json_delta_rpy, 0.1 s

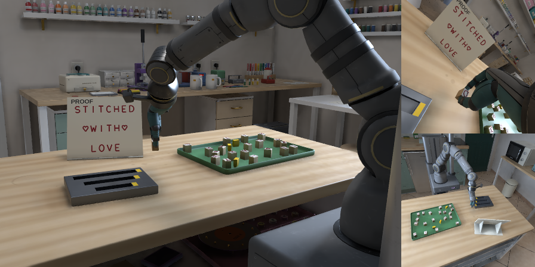R 567 150 75, 0 0 -100, 93 -38 0, 7, tips 13 26 104, 14 53 105, 6 38 53. Base. Camera -261 568 307, 81 -54 -22, -55 -83 1

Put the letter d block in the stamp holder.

{"arm": {"position": {"x": -2.7, "y": 28.4, "z": -0.7}, "rotation": {"roll": -0.2, "pitch": 0.1, "yaw": 2.1}, "grip": 0.00}}
